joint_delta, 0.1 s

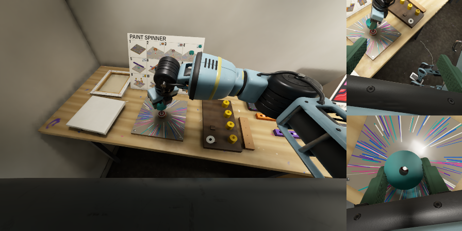R joints 105 9 -88 87 -111 77 47, 534 58 105, 28 19 -94, 53 -85 -1, 51. L joints 54 80 24 131 -44 82 -5, 284 267 426, 31 -75 -58, -92 -38 1, 110. Torso joints 449. Base. Head 0 53. Camera 163 0 505, 60 0 -80, 0 -100 0

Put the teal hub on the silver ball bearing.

R490500494498490492501490 B500500500
